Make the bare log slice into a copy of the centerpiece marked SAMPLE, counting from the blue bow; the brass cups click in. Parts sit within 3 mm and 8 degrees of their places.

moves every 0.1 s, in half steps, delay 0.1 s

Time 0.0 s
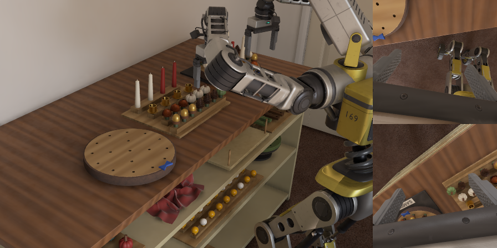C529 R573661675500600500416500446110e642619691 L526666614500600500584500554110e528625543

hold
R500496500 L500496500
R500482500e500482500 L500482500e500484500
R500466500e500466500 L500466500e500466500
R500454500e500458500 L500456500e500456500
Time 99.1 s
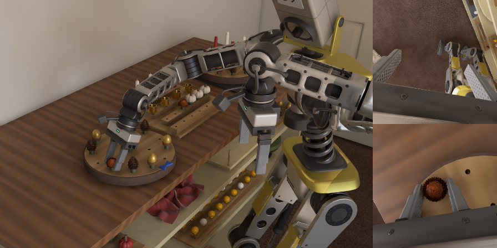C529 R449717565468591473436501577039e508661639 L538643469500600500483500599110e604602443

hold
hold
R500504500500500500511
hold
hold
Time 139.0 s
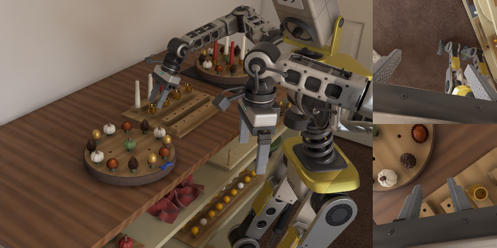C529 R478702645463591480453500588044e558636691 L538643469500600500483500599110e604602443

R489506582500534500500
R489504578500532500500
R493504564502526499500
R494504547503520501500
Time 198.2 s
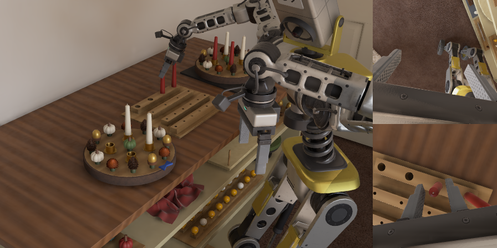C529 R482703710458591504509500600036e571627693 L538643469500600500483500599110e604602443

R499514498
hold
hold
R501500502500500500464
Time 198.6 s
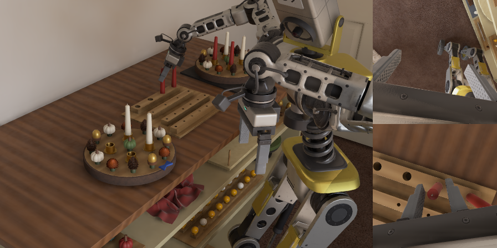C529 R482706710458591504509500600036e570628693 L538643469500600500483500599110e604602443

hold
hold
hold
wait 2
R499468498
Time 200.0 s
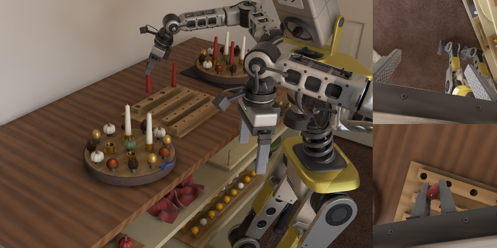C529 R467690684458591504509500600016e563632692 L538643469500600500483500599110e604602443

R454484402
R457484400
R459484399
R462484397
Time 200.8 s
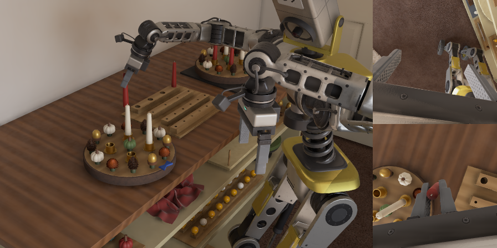C529 R451683639458591504509500600016e533646680 L538643469500600500483500599110e604602443

R476486394
R479490395
R481496394
R484504392
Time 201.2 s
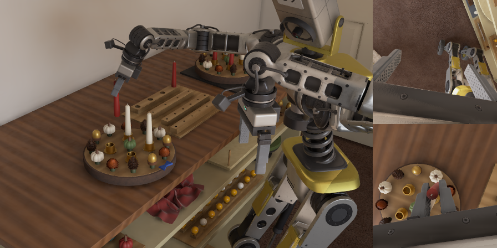C529 R445680613458591504509500600016e515649662 L538643469500600500483500599110e604602443

R489512396
R492514413499498503500
R493516435
R496510465
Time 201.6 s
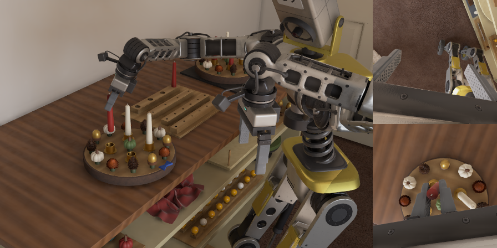C529 R444683595457590504509500600016e509650650 L538643469500600500483500599110e604602443

hold
R500500500
hold
R500502500
R500518500
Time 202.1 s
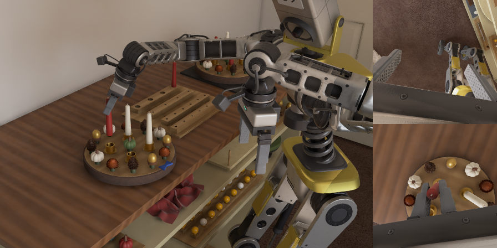C529 R443683592457590504508500600016e508651647 L538643469500600500483500599110e604602443

R500534500
R501538502
R500534500499500498500
R500528500
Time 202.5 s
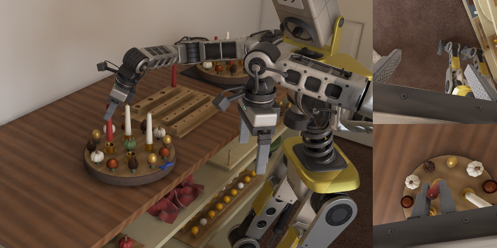C529 R443689592457590504508500600016e508653647 L538643469500600500483500599110e604602443

R500522500
R500522500
R500526500
R500522500
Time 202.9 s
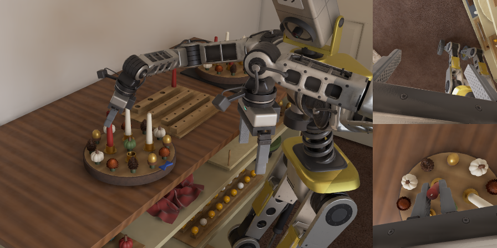C529 R443695592458591503508500600016e509656647 L538643469500600500483500599110e604602443

R500516500
hold
R502504499
hold
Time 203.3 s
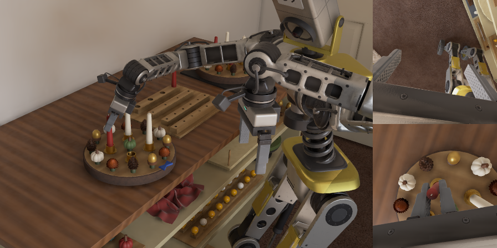C529 R443698592458591503508500600016e509657647 L538643469500600500483500599110e604602443

hold
R500504500500500500516
hold
hold
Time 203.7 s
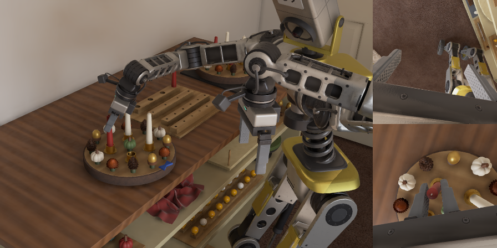C529 R444699592457590504508500600032e510657647 L538643469500600500483500599110e604602443

hold
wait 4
R500498500
hold
hold
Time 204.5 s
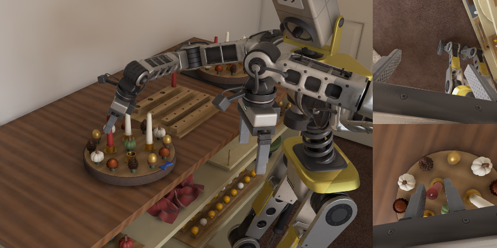C529 R443699592457590503508500600032e510657647 L538643469500600500483500599110e604602443

hold
R500468500
R501436502
R508416514
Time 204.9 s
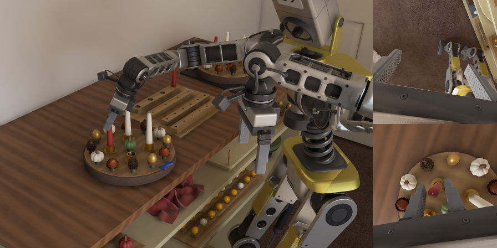C529 R443694592457590503508500600032e509656647 L538643469500600500483500599110e604602443

R518416531
R534446559
R547482583
R553500594501502497500
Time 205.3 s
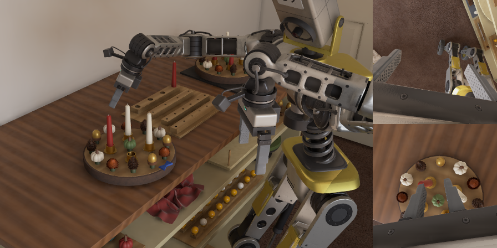C529 R449680602457590503508500600032e511650654 L538643469500600500483500599110e604602443

R554500596
R554504596
R554506598
R549506599
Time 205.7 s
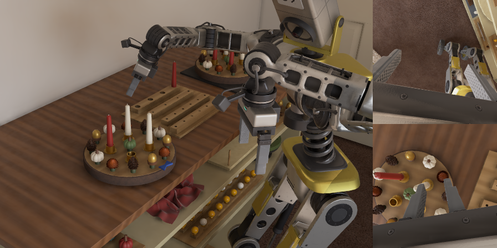C529 R460680623458591504509500600032e525648673 L538643469500600500483500599110e604602443

R547508600
R545508599
R543508600
R541508601
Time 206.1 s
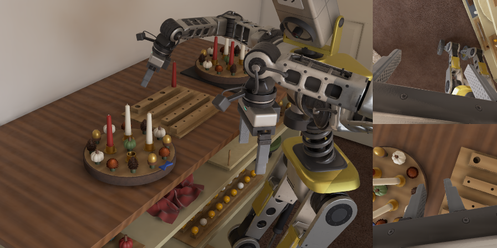C529 R471682648458591504509500600032e552638689 L538643469500600500483500599110e604602443

R542508603
R540508604
R538508603e575458503
R534508605e564468498
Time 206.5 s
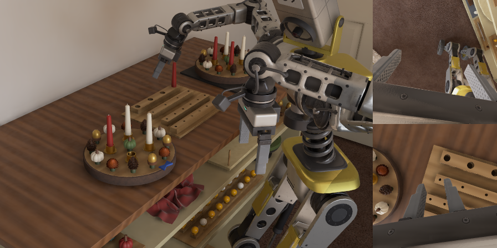C529 R479683668458591504509500600032e567629692 L538643469500600500483500599110e604602443

R531508604e551476496
R531508604e544482496
R530508605
R529508608
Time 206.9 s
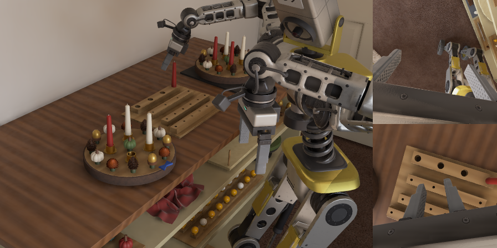C529 R486685691458591504509500600032e579623692 L538643469500600500483500599110e604602443

R528508606
R525510605
R522510603500500500504
R519508586
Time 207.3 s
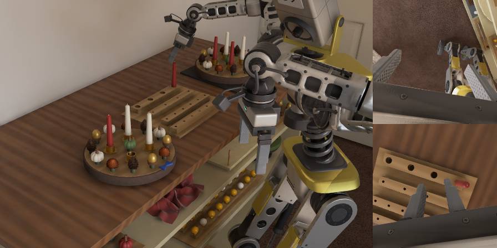C529 R491687715458591504510500600032e582623692 L538643469500600500483500599110e604602443

R515506563
R508502535
hold
hold
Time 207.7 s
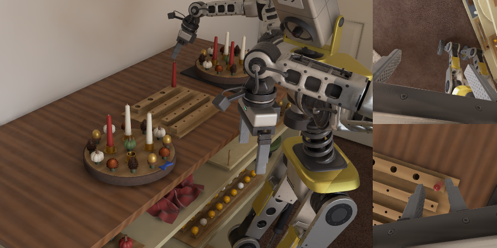C529 R494688727458591503509501600036e580625692 L538643469500600500483500599110e604602443

hold
hold
hold
R500522500
R500544500e490512503
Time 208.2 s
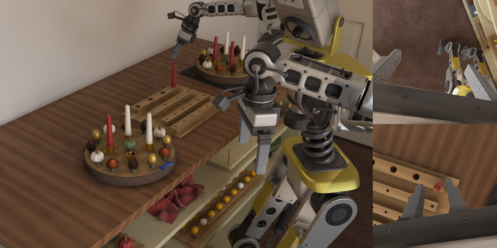C529 R494688726458591504509500600036e580625692 L538643469500600500483500599110e604602443

R498556501e488514502
R500558500e488514502
R502554499
R500544500
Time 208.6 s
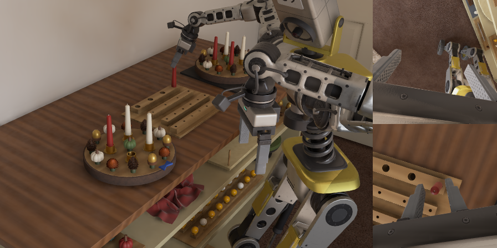C529 R494699726458591504509500600036e578627693 L538643469500600500483500599110e604602443

R500528500
R500514500
hold
hold
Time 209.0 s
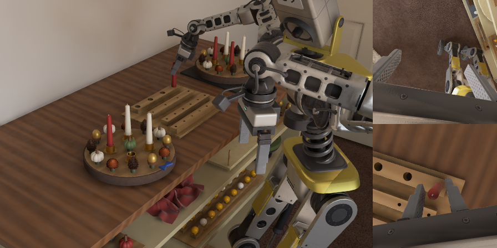C529 R493706726458591504509500600036e576629693 L538643469500600500483500599110e604602443

R500500500500500500464
hold
hold
hold
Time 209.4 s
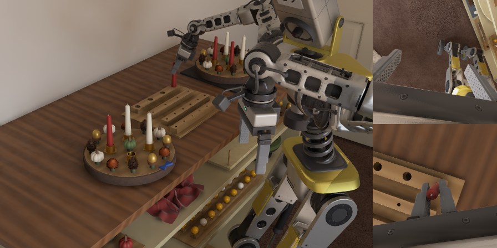C529 R493706726458591504509500600016e575629693 L538643469500600500483500599110e604602443

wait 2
R499468498
R496438493
R478430469
R457438444
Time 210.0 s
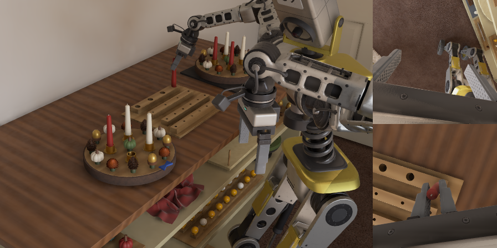C529 R493697725458591504510500600016e578626693 L538643469500600500483500599110e604602443

R442454427
R437466418
R440470414500500500500
R442470414
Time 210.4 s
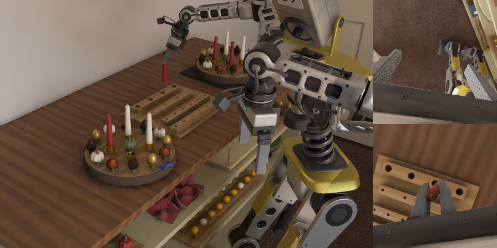C529 R482688711458591504509500600015e574626693 L538643469500600500483500599110e604602443

R444468410
R448468408
R450468409
R454468407
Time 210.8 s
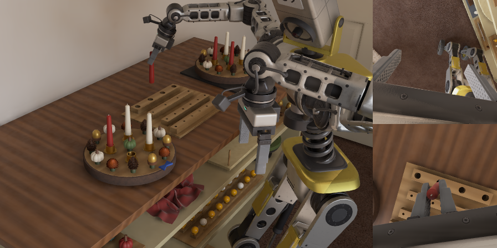C529 R470681691458591504510500600015e565631692 L538643469500600500483500599110e604602443

R460468405
R464468403
R467466401e434522480
R471468399e430514473
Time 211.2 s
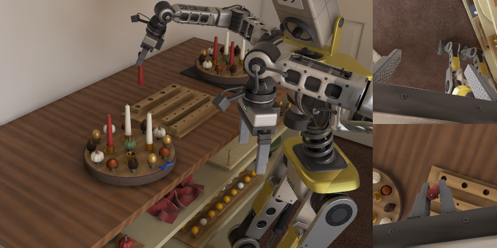C529 R461673667458591504510500600015e548639688 L538643469500600500483500599110e604602443

R475468399e432512470
R479468399
R483468397
R487468397
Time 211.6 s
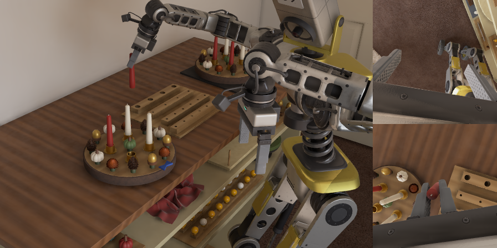C529 R456667647458591504510500600015e536640682 L538643469500600500483500599110e604602443

R492468397
R496472396
R502480393
R503488392
